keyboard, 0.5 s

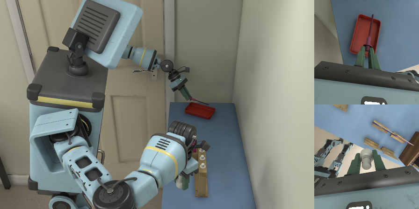R 56 852 812, 0 100 0, 58 0 -81, 32. L 141 1000 1581, 54 77 -34, -47 -6 -88, 11. Base. Camera 1931, -2 55 83, 100 3 0

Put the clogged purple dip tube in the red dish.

R> x32 L> d3 f15 w2 i2 e1 l2 x3
